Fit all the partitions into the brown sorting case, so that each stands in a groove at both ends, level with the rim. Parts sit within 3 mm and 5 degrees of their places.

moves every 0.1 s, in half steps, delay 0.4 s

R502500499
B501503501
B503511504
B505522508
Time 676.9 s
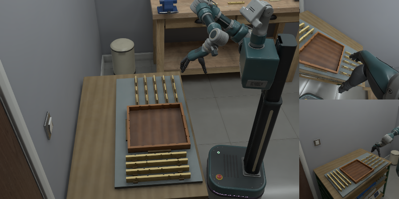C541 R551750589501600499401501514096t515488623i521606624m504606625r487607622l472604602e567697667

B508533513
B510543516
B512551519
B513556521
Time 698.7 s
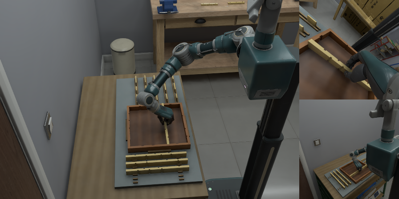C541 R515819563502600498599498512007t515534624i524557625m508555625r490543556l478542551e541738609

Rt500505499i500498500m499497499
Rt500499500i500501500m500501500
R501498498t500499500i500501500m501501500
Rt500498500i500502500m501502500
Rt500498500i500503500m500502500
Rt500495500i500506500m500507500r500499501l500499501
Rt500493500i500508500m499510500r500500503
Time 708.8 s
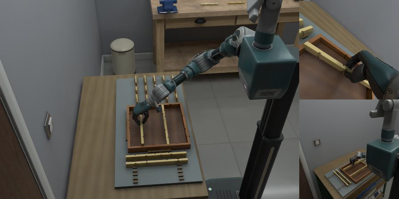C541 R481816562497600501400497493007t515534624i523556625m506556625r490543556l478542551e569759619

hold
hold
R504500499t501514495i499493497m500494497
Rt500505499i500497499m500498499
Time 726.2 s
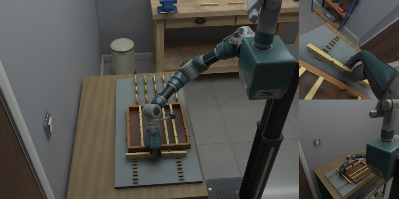C541 R502818511500600500507500400007t515535624i525556626m507557625r490541558l479540554e547754596

R494498566508442506500
R495500567508440506500
R495500567508440508500t503520492r499501499
R495500567508440508500
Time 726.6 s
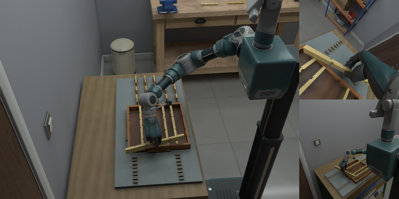C541 R501805519498600503530504405007t515535624i525556626m507557625r490542556l478541552e543747600

R495500569506440509500
R495500569504440509500
R493500570505442511500e493474520
R493498568505442511500
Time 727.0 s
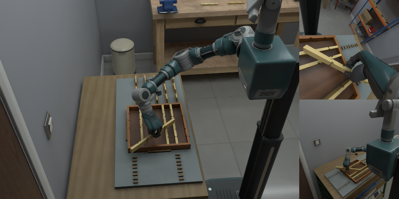C541 R499805534490599505568511427007t515535624i525556626m507557625r490543556l478541551e541743602

R494500567502440510500
R496502565500444508500t504520493
R497510552500456506500
R496518534500470506500
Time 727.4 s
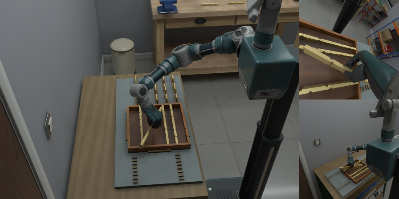C541 R497805549481598502591518464007t515535624i525556626m507557625r490543556l478541551e539738606

R500514515501484504500
hold
hold
hold
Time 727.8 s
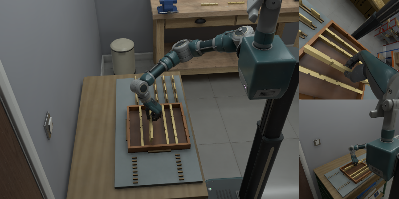C541 R495807562477597493597523499007t515535624i525556626m507557625r490543556l478541551e540735612

hold
hold
hold
R501500496501506498500t504521492
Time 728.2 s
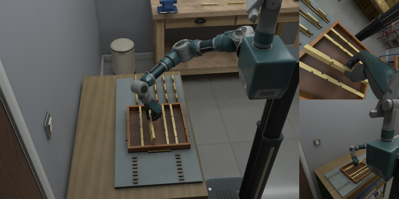C541 R495808563476597493597524504007t515535624i525556626m507557625r490543556l478541551e541735612

R502504493503512497500
R503512495
R504516499500504500500
R509514504500504500500
R514508505500506500500
R511508503504504501500
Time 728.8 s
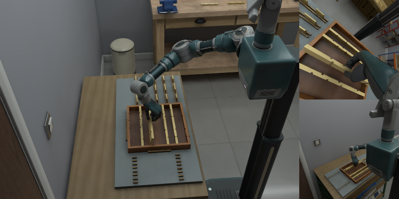C541 R495809562477597495597523500007t516535624i525556626m507557625r490543556l478541551e540735611

R504510499508498498500
R506508500509492494500
R508502500505490488500
R502502500503492481500t506521492
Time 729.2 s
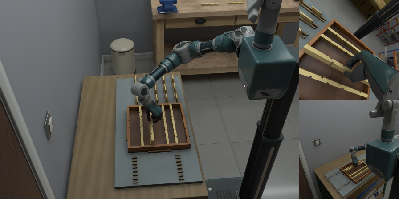C541 R496812563477597496597523496007t515535624i525556626m507557625r490543556l478541551e541737612

R498504499503496472500
R493508498503500472500
R491512498501504479500
R496508499501504487500
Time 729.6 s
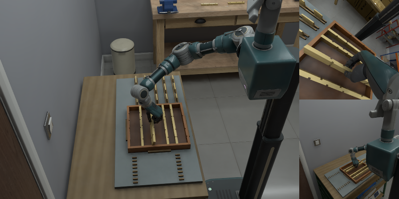C541 R497813563481598499598519501007t515535624i525555626m507557625r490543556l478541551e540737608

Ri496487494m499492496
R502498500
hold
hold
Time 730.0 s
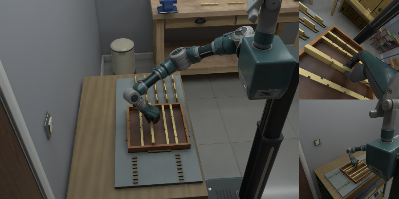C541 R496815563499600500600501502007t516535624i525556626m507557625r490543556l478541551e535738596

R501506498
R503516497
R504522499
R502522500
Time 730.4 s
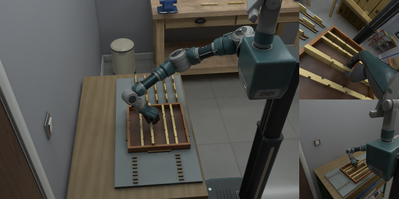C541 R496815563501600501600499501007t515535624i523556626m507557625r490543556l478541551e535738594

R502516500
hold
R504502499i498488495
hold
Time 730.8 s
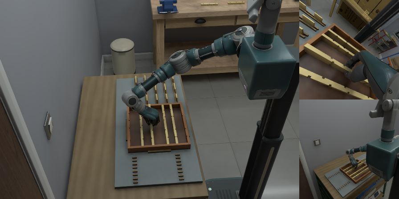C541 R495819563501600501600499501007t515535624i523556626m507557625r490543556l478541551e535739592

Rt504516495i498491497m499494498
Rt501505499i499497499m500498499
R504500499t500499500i499500500m500501500
Rt500499500i500501500m500501500
Rt500499500i500502500m500502500
Rt500498500i500503500m500502500
Rt500495500i500507500m500506500r500499501l500499501
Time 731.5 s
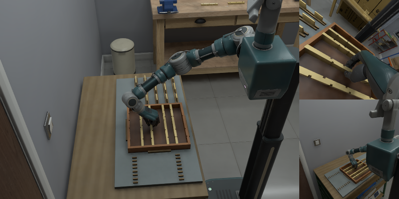C541 R495820563501600501600499501007t515534624i523556626m507557625r490543556l478541551e535740591

Rt500491500i500510500m500509500r500499502l500499504
Rt500494500r500500505l500499503
R503496497t500497500m499504500r500499504l501499506
Rr500498506
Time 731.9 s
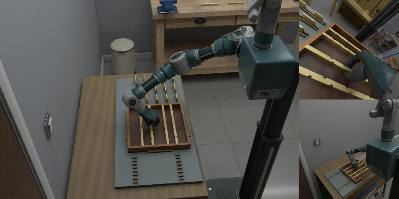C541 R495820563501600501600499501012t515532625i523558626m507559625r490543556l478541551e535740591

Rr500499505
Rr500499504
Rl500500501
hold
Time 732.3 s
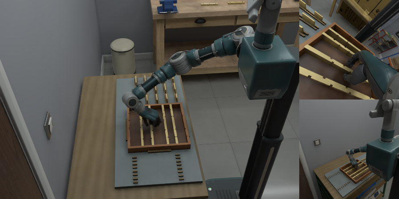C541 R496820563501600501600499501028t515525625i523568626m507568625r490542560l478540555e535740591

R504484499t500503500i500497500m500499500r500500501
R504462499t501508498i500495499m500497499r500501500l501500500
R502440500500510500500t500503500i500497500m500499500r500500501e494474534
R500430502500526500500t501507498i500496498m500496499r500500499l501500499
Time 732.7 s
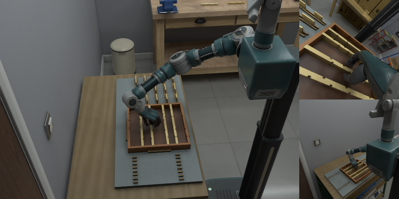C541 R496820563501600501600499501028t515525625i523568626m506568625r490540565l478539559e535740591

R499442502500540500500t500498501i500501500m500499501r500500501l500500501
R497470503500550500500
R497492503500556500500r500500501
R497498505500558500500
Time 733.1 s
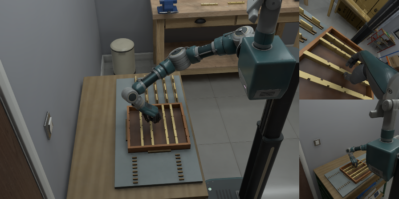C541 R496811563501600501600499495021t515530624i523565626m506566625r490540566l479540559e535737596

R497500505498558500500
R497498505498558500500
R497498505500558500500e527504541
R495498505500558500500
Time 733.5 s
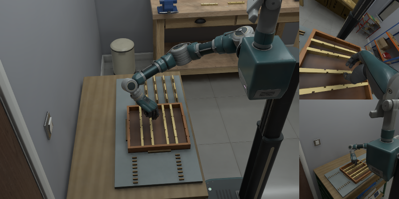C541 R494805564501600501591500459022t515529625i523565625m506565626r490540566l478539560e537736605

R495500505498558500500
R495500505498558500500
R493498506500558500500
R494498508500558500500e533498539
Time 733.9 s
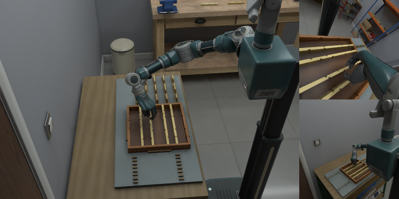C541 R493805565501600500565500424022t515528625i523565625m506565626r490540566l478539560e543737614

R494498508500558500500
R492498508500558502500
R492500508500558502500
R492498508498558500500
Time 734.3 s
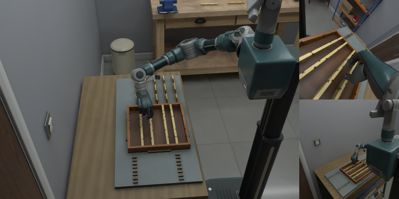C541 R491805567501600500526500404022t515528625i523565625m506565626r490540566l478539560e550739623

R490498509498558500500
R488498511500558500500
R488498511500558500500
R488500511500558500500e515490517
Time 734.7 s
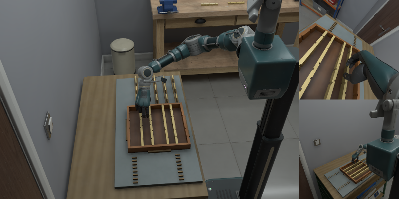C541 R489805569500600500483500402022t515528625i523565625m506565626r490540566l478539560e558738631

R487498514500558500500
R483496515498558500500
R482500517500558500500
R480500519500558500500
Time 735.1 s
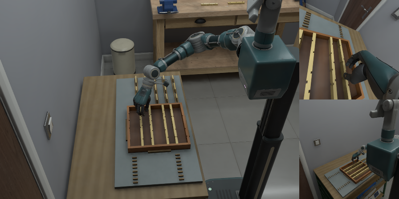C541 R486805572500600500443500418022t515528625i523565625m506565626r490540566l478539560e563737636

R477498522500558500500
R475498523500558500500
R477498522500552500500
R480498520500540500500
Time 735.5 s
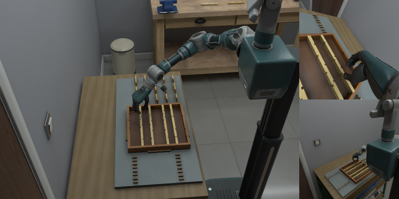C541 R482805576500600500414500450022t515528625i523565625m506565626r490540566l478539560e566737637

R487500514500524500500
hold
R502498500502502500500
hold
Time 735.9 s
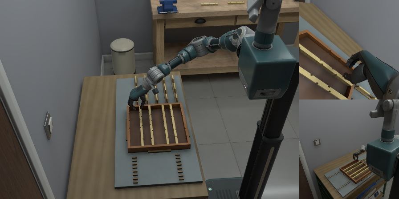C541 R476805581500600499401500487022t515528625i523565625m506565626r490540566l478539560e566742634

hold
R501500498 B500497500
B500490500
B499480501
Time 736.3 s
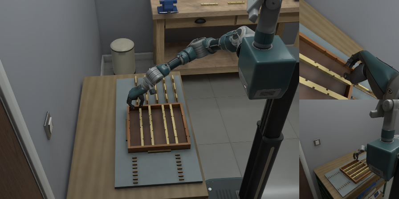C541 R475805583501600500400501495022t515528625i523565625m506565626r490540566l478539560e566744633

B499470501
B498462501
B498457500
B498456501
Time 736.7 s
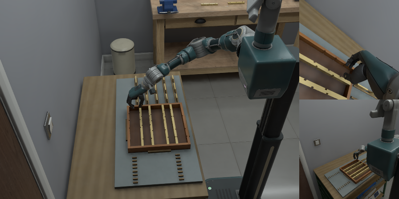C541 R475805584500600500400501494022t515528625i523565625m506565626r490540566l478539560e566744634

B499458501
B499462501
B499469500
B499478500
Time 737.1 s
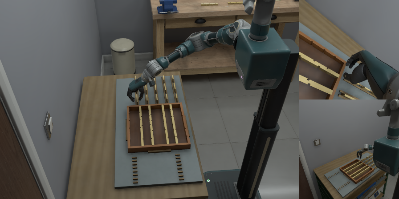C541 R475805602501600500400501494022t515528625i523565625m506565626r490540566l478539560e566744649

B499489500
hold
hold
hold
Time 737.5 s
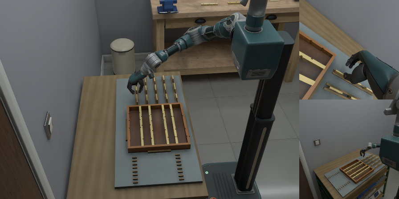C541 R474805617501600500400501494022t515528625i523565625m506565626r490540566l478539560e564744666

hold
hold
hold
hold
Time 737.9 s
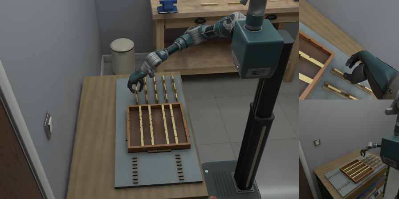C541 R474805618500600500400500494022t515528625i523565625m506565626r490540566l478539560e564744668

hold
hold
R504518501
R505540505
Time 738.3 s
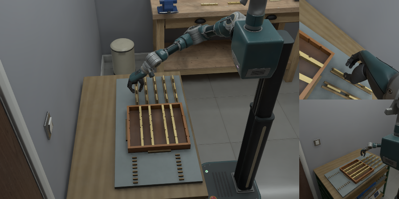C541 R474805619501600500400501494022t515528625i523565625m506565626r490540566l478539560e565744669

R505550503
R502546500
R503530497
R503510497500502502500
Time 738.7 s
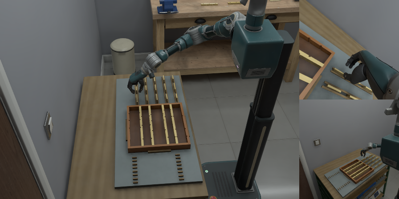C541 R474808619501600500400501494022t515528625i523565625m506565626r490540566l478539560e565744668

hold
hold
hold
hold
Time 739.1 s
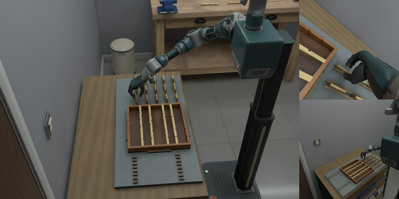C541 R475816619501600500400501494022t515528625i523565625m506565626r490540566l478539560e566748666

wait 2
R500514498500498500500t500504500i500497500m500496500
R497530497t500506500i500495500m500494500
R499530496m500494500
R501516496t500505500i500495500m500494500
Rt500505500i500495500m500494500
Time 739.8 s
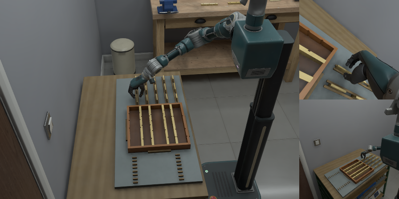C541 R475816619500600500400500494022t515528625i523565625m506565626r490540566l478539560e566748666

R503500497t500505500i500495500m500494500
Rt500505500i500494500m500494500
Rt499500500i500494500m500499499
Rt500503499i500498500m500497499
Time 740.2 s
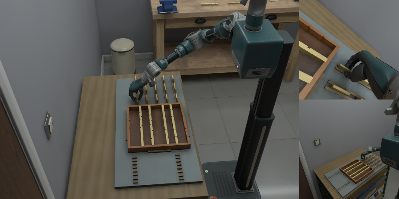C541 R474822619500600500400500494009t515535625i523559626m506558626r490540566l478539560e566750664

R502500500t501511496i499497498m500495497r500500498l500500499
Rt502518494i499495497m499492496r500500497l501500497
Rt502520492i498493496m499490495
R501494498i498492497r500500497l501501497
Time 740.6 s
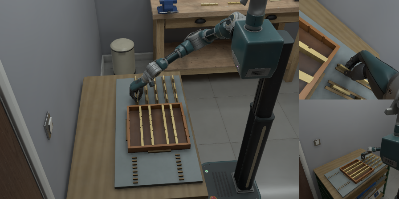C541 R474822619500600500400500494004t515536625i524554626m506554626r490540566l478539560e566750664

R501474498t501518493i498492497r500500497l501500498
R505448495500498500500l500500498
R513432478501486498500r500500497l500500498
R521430453503472495500
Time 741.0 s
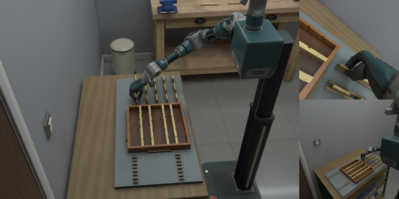C541 R474822619500600500400500494001t516539624i523555625m506554626r490540564l479540557e566750664

R532452428504458493500r500501497l500501498
R540482412506448490500e471484491
R542498405506444490500r500501498l500501498e466490480
R542498405506444490500
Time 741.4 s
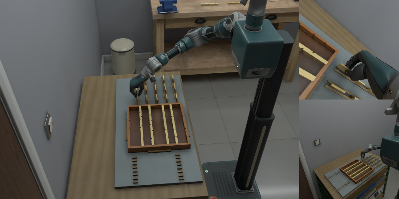C541 R476811616501600501401501487001t516539624i523555625m506554626r490540560l479540555e565747667

R544500404508444492500
R544500404509444494500r500501499l500501499
R544498404509444494500
R543498407511444493500
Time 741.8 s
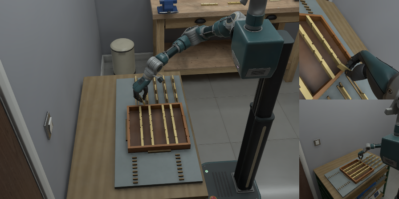C541 R484807598507600506413509451001t516539624i523555625m506554626r490541558l478541553e560743665

R545500406511444495500r499501499
R546500404512444497500
R545498406512446499500
R542500411510448500500
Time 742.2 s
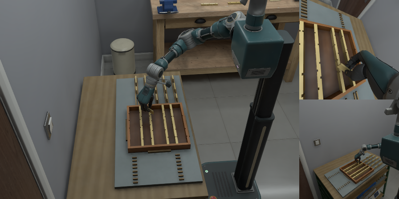C541 R493807578508598516442517420001t516539624i523555625m506554626r490542557l478542551e551744656

R536506429508458500500
R525508451504472501500
R515506476502486501500
hold
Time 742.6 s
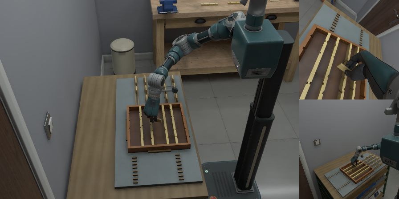C541 R501807558501596527479526406001t516539624i523555625m506554626r490542556l478542551e543745641

hold
hold
hold
hold
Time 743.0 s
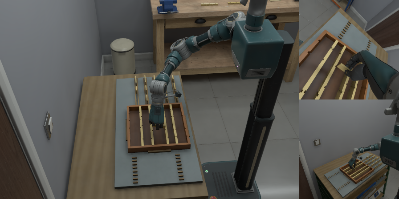C541 R505808549495595530497530404001t516539624i523555625m506554626r490542556l478542551e539745631

R501502498
hold
R501500498
hold
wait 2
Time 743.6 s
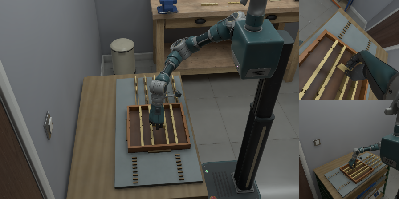C541 R505809549495595529497529404001t516539624i523555625m506554626r490542556l478542551e539745631

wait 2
R504514499494492501500
R504526501490486502500
R506520499
R506508492496496501500
R506504492497498495500
R503502497493498489500
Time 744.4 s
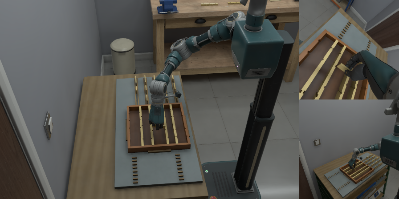C541 R505810549494596528499528404001t516539624i523555625m506554626r490542556l478542551e540746632

R500502502485492489500
R501502504478486493500
R501504512468490496500
R498504517460496498500t502516494i498491496e534518545
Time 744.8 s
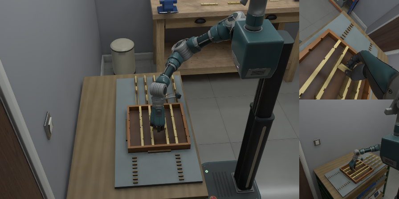C541 R506813548494597523504524403001t515539624i523555625m506554626r490542556l478542551e541747632

R499504513473500500500
hold
hold
hold
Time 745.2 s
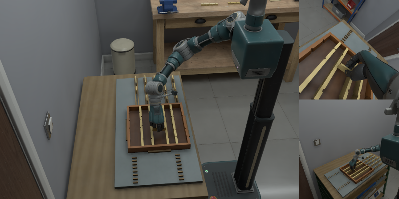C541 R506814549499600507512507401001t515539624i523555625m506554626r490542556l478542551e544750636

R502514500
R502526501
R502530500
R502526500
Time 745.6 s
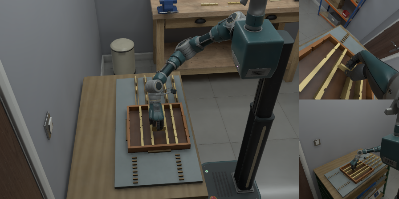C541 R506814550499600495512495401001t515538624i523555625m506554626r490542556l478542551e547751640

R502518500
hold
hold
R502498500t501513496i499493498m499492497
